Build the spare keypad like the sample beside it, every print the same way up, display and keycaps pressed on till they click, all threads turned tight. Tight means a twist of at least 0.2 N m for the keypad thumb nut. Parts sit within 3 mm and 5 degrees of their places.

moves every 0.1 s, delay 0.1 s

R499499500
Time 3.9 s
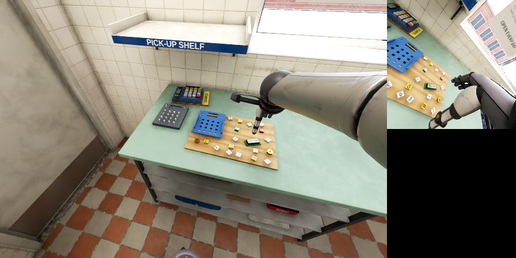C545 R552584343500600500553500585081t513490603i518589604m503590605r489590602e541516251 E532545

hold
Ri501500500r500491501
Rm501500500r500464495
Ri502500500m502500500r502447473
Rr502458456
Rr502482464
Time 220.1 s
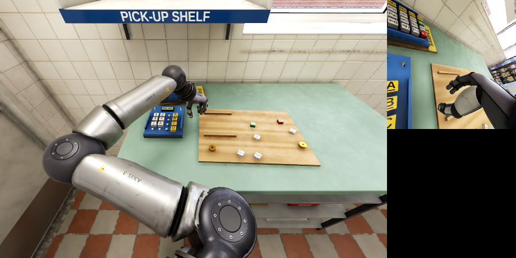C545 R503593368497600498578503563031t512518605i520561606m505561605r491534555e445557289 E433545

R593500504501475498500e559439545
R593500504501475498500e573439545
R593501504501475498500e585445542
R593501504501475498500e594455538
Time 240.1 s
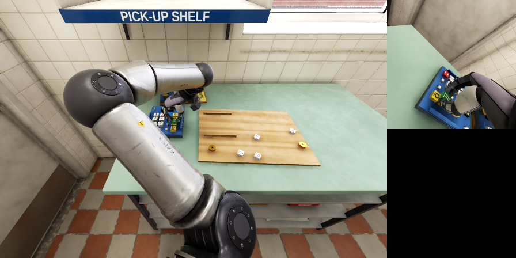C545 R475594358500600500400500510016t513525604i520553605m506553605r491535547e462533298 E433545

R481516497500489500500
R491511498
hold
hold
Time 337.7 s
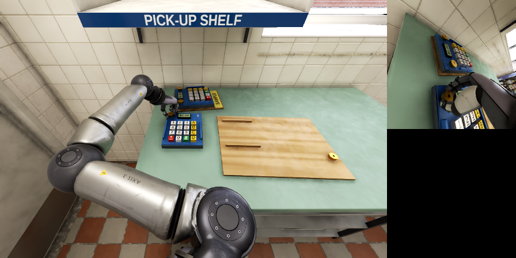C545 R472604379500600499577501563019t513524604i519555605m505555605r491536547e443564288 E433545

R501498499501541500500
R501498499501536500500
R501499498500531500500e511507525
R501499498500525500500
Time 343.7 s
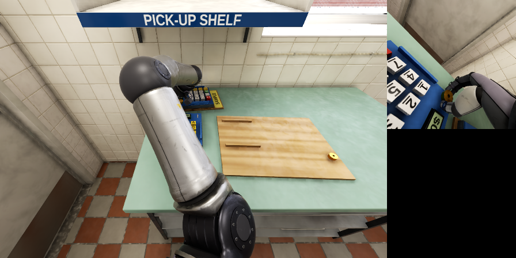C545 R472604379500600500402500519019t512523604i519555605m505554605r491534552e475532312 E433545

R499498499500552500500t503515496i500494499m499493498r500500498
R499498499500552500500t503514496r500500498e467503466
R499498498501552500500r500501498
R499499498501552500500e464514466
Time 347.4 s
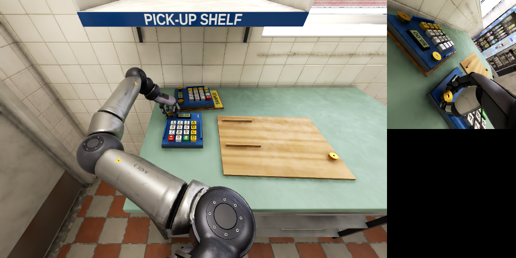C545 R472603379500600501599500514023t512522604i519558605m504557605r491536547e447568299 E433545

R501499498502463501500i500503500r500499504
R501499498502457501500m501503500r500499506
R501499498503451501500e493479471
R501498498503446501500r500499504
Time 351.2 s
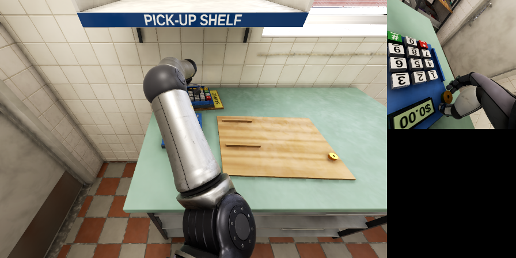C545 R472604379500600500412500453030t512518604i519560605m505561605r491534555e483540323 E433545

R500499499501513500500t500504500i500496500m500496500e495495494
R500499499501518500500t501502500i500499500m500499500
R500499499500522500500t501506499i500498499m500498499r500500499
R500499499500528500500t502510498i500496499m500496498r500500497
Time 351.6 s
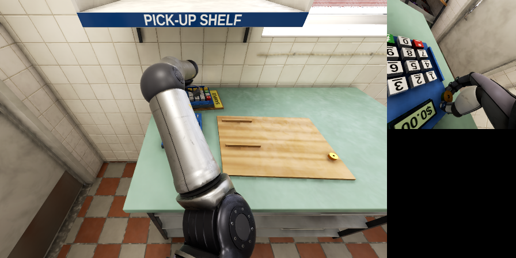C545 R472604379500600500407500463021t512522605i520556606m505556606r491534555e481538321 E433545

R500499499500533500500t502510497e489487484
R500498499500539500500t502510497i499494499m499494498
R499498499500543500500r500500498
R499498499500547500500r500500498e478487473
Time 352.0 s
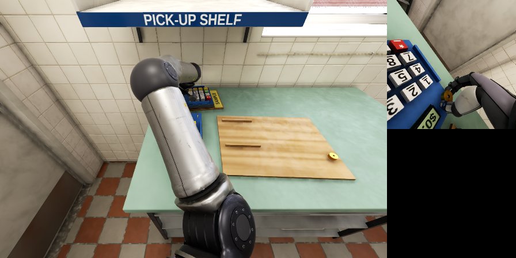C545 R472604379500600500400500495019t512523604i520555605m505556605r491534552e479534316 E433545

R500498499500549500500t502511498r500500498
R500499499501551500500r500500498
R500499499501551500500t502513497i499494498r500501498e469499466
R500499499500552500500t502514496m500495498r500501498
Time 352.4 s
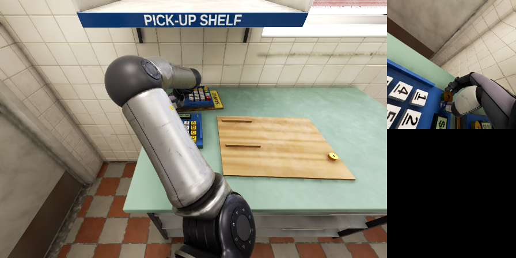C545 R472604379500600500410500545019t512523604i520554605m505554605r491534550e472530307 E433545

R500499499500552500500t502515495i499493498m500494498r500501498
R500498499500552500500t502510497i499495499m501496499e465514466
R500498499501552500500t503511497r500501499
R500498499501552500500t503512497i499493498m500495498
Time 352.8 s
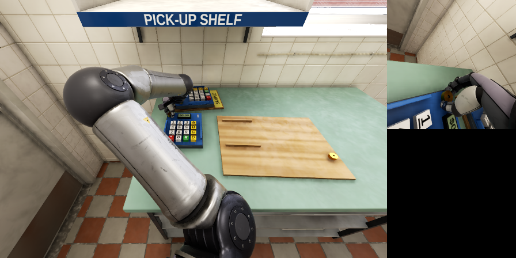C545 R472604379500600500447500585018t511523604i520554605m505555605r491535548e462532297 E433545

R500499499501552500500t503514496m500494498e465533473
R500499499501552500500t503515496i499492498m500493498
R500499499501552500500t503512497i499493498m500494498e467550483
R500499499501552500500t502509498i499494498m500496498
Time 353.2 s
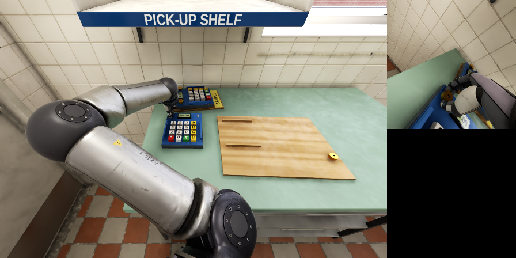C545 R472604379500600500507500600018t512524604i520555606m506555605r491536547e449544286 E433545

R500499499501552501500t502508498
R500499499501553500500i499495499m500496499e486551506
R500498499501553500500t503509498
R500498499501552500500t503510497i498494498
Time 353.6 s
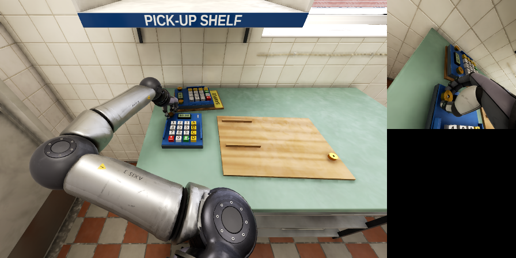C545 R472604379500600499557501582019t512523604i520555605m506555605r491536547e443560287 E433545

R500499499501550500500t503511497i498493498m500494498
R500499499501546500500e507520527
R500499499501541500500t503513496i499492497m499493497
R500498499501536500500t503514496i499491497
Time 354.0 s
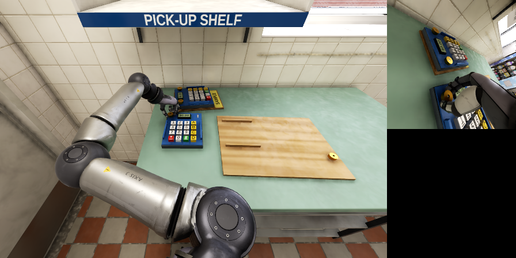C545 R472604379500600500588500548019t512524604i520555605m506555605r491536547e444566292 E433545

R500498498500531500500
R500498498500525500500t503509498i499494499m500496499
R500498498500520500500
R500498499500513500500i498493498
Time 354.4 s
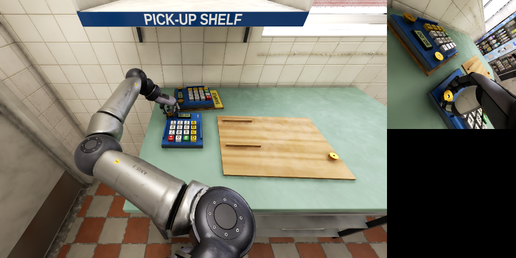C545 R472604379500600500599500511019t513524604i520555605m505555605r491536547e447568300 E433545

Rm500495498
hold
hold
hold
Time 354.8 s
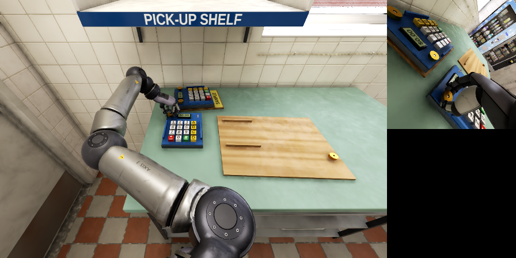C545 R472604379500600500600500503019t513524604i520555605m505555605r491536547e448568302 E433545

R500499499501498500500t501507498i499495499m500497499
R500499498501495500500t500502500i500498500m500499500
R500498498502489500500t500499500i500501500m500501500e493503488
R500499498502484500500t500498500i500502500m500502500
R500499499503477501500t500497500i500503500m500503500
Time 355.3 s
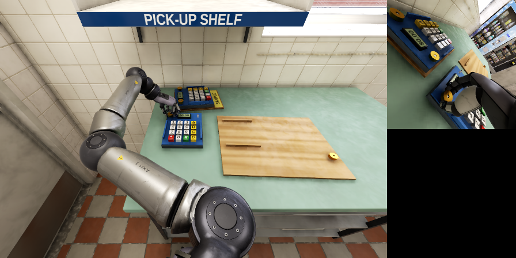C545 R472604379500600501600500507021t513523605i520556606m505555605r491536547e447568300 E433545

R500499499504470501500t500496500i500504500m500504500
R501499499504463502500t500495500i500504500m500505500r500499504
R501498498505457502500r500498505e490486467
R502498498505451502500r500498506
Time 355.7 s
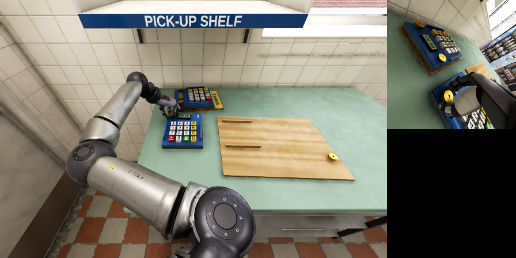C545 R472605379497600504592501540030t512518604i520561606m505561605r491535549e443566291 E433545

R502498498505447503500r500499504e500465475
R502498498504444503500r500500503
R502498499504442503500e519440497
R503499499503442502500
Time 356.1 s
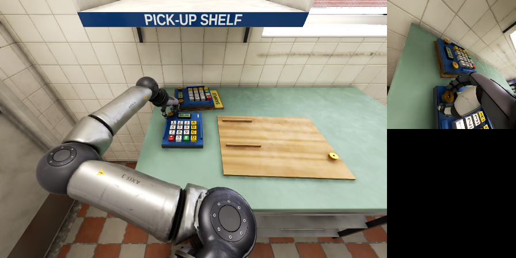C545 R472604379491599505562502578033t512517604i520562606m505562605r491534554e444557285 E433545

R503499499503442501500e535443521
R502499500502441501500
R500498500502440501500e538466535
R499498501502440500500
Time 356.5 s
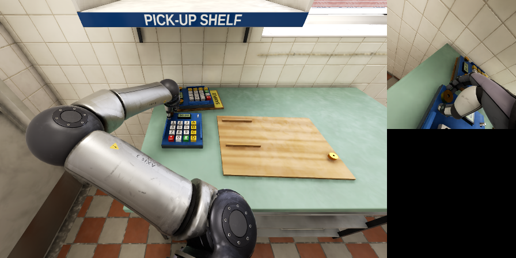C545 R472604379486599499506501600033t512516604i520562606m505562605r491534555e453539290 E433545

R499498501502440500500
R499498500502440499500
R500499500502440498500e534497539
R500499499503441498500
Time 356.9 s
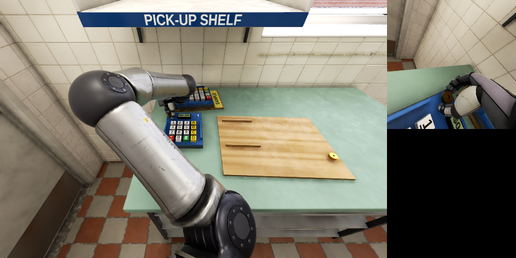C545 R472604379489599492445500584033t512516604i520562606m505562605r491534555e464533302 E433545

R500499499504441498500e527509534
R500499498505442499500
R500499498505443499500
R500499498506447499500e518515525
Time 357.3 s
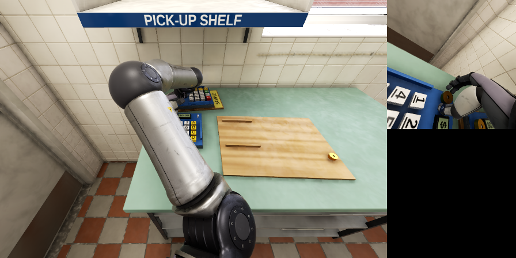C545 R472604379497600491406500535033t512516604i520562606m505562605r491534555e473534312 E433545

R501499499506451500500
R500499498505457501500
R500499498504463501500
R500499498503471501500
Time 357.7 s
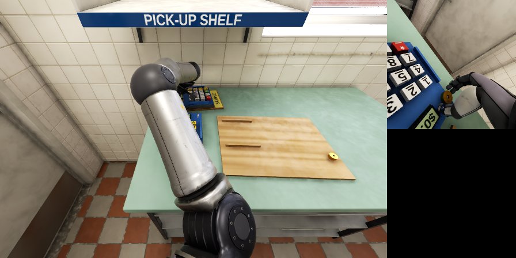C545 R472604379501600497402500481033t512516604i520562606m505562605r491534555e479538319 E433545

R500499499503478501500
R500499499502486501500
R500499499501492500500
hold
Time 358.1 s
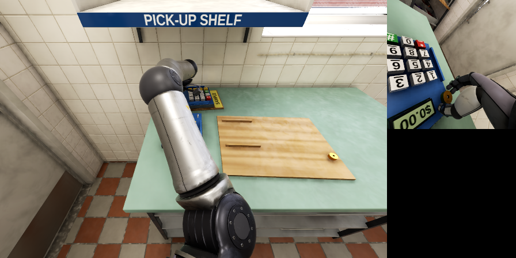C545 R472604379500600500411500455033t512516604i520562606m505562605r491534555e481541322 E433545

hold
hold
hold
R500499499500502500500t500505500i500493500m501495500
R500499499500505500500
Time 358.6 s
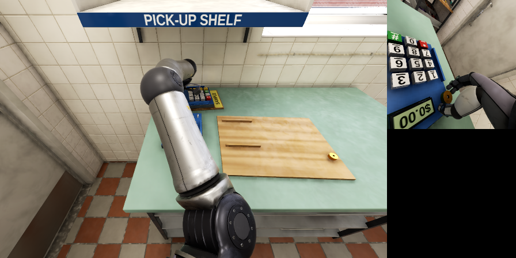C545 R472604379500600500412500452031t512517604i520560606m505561605r491534555e481541322 E433545

R500499499500509500500t500505500i500493500m500495500e496498497
R500499499500513500500t500504500m500495500
R500499499500518500500t500502499i500497499m500499499
R500499499500523500500t501507498i499495498m500497498r500500499
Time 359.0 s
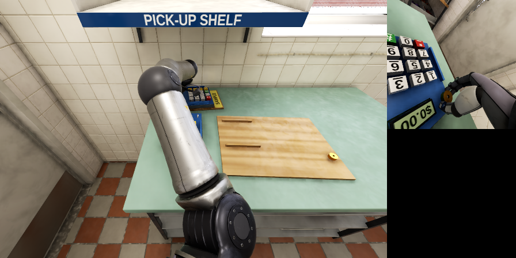C545 R472604379500600500408500461021t512521605i520555606m505555606r491534555e480540321 E433545

R500499499501528500500t502513497i499494498m500496498r500500498
R500498499501533500500t501510498m500497499e488487483
R500498499500538500500t501510498m500496499r500500498
R500498499500543500500r500500498
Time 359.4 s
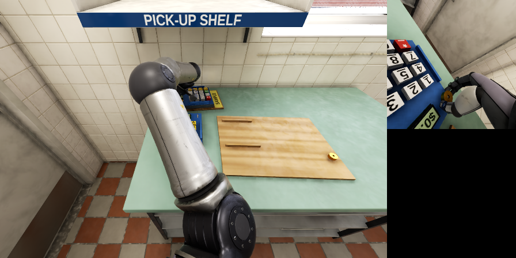C545 R472604379500600500400500495019t512523604i520553605m506555605r491534553e477536316 E433545

R500499499500547500500t502510498i499494499r500500498e478489473
R500499499501549500500r500500498
R500499499501551500500e471496468
R500499499500551500500i499494498r500500498
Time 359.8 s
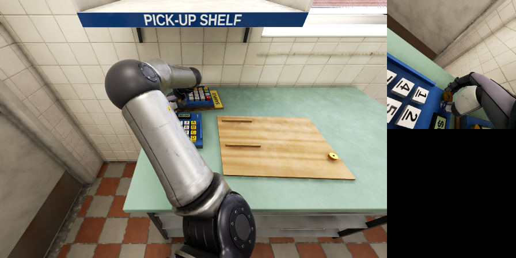C545 R472604379500600500408500538019t512523604i520553606m506555605r491534551e472533310 E433545

R500499499500552500500e467505466
R500499499500552500500t502509498i499495498r500501498
R501499499501552500500
R501498499501552500500e467519467
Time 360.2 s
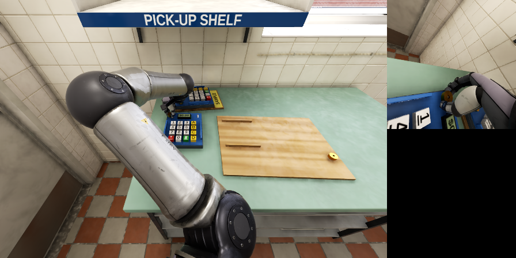C545 R472604379501600500442501581019t512523604i520553605m506555605r491535549e462533299 E433545

R501498499501552500500t503511497i499494498m499495498r500501499
R500498499501552500500t503512497i499493498m499494498e468533473
R500498499501552501500t503514496i499492498r500501499
R500498499501552501500i499491497m500493497e471547483
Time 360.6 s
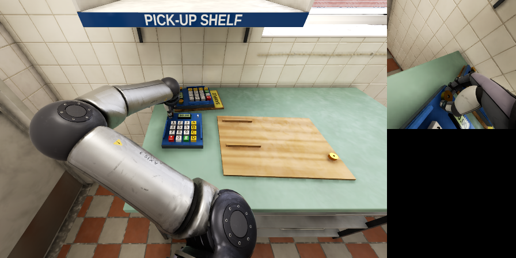C545 R472604379501600499500501600018t513524604i520554605m505555605r491536547e450542288 E433545

R500498499501552501500t502513496
R500499499501553500500
R500498499501553500500e487550505
R500498498501553500500
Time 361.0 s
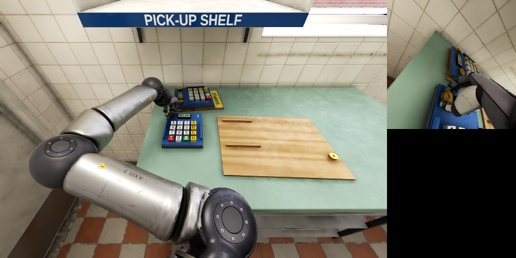C545 R472604379500600499552501586018t513524604i521553605m505555604r491536547e444558286 E433545

R500498498501552500500
R500498498501550500500
R500498498501546499500
R500498498501541499500
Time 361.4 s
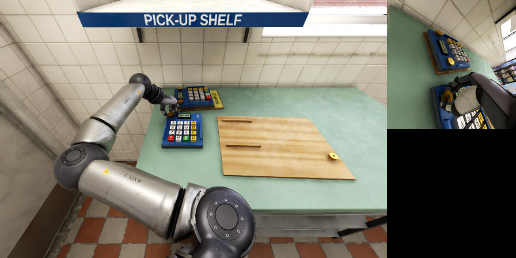C545 R472604379500600499585501553018t513524604i521553605m505555605r491536547e443565290 E433545

R501498498501536500500e510510526
R501498498501531500500
R500498499500525500500
R500498499500520500500
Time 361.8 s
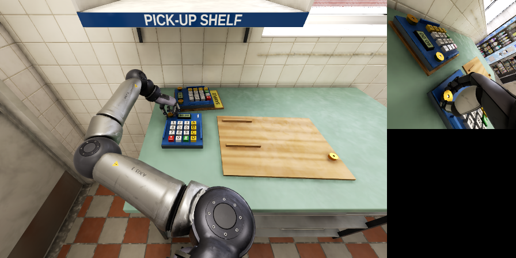C545 R472604379500600500599500514018t513524604i521553605m505555604r491536547e447569299 E433545

R500498498500513500500
hold
hold
hold
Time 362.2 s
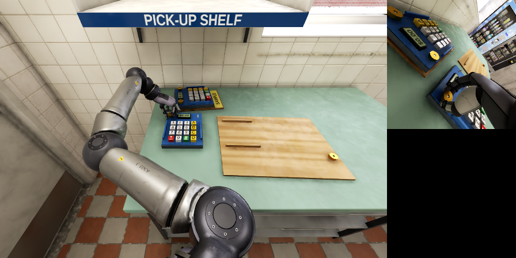C545 R472604379501600500600499503018t513524604i521553605m505555604r491536547e448569301 E433545

hold
R500498499500498501500t501510497i498493498m500495498
R500498499500494501500t500503499i499498499m500498499
R500498498500489500500t500499500i500501500m500501500
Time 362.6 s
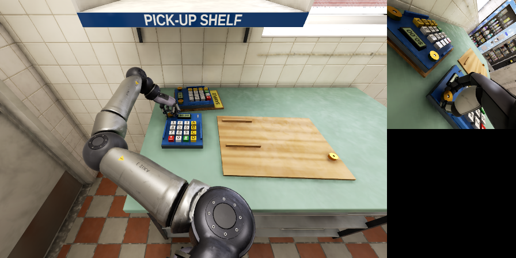C545 R472604379500600500600500503018t513523604i520554605m506555604r491536547e448569302 E433545

R500498498500483500500t500498500i500502500m500502500
R500498499500477500500t500497500i500503500m500503500
R500498499500470500500t500496500i500503500m500504500e490496478
R500499499500463500500t500496500i500506500m500504500r500499504
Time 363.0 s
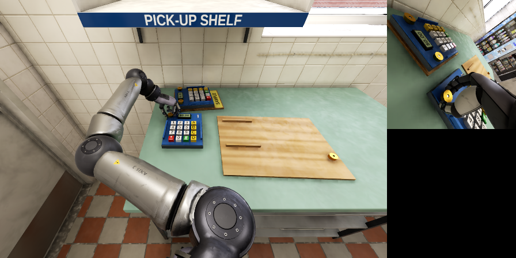C545 R472604379500600500598500521024t513521604i521557605m506558605r491536547e446569298 E433545

R500499499501457500500e490489472
R501499499501451500500r500499504
R501498499501447500500i499501500m500501501r500499504e496473474
R501499498501444499500r500499504
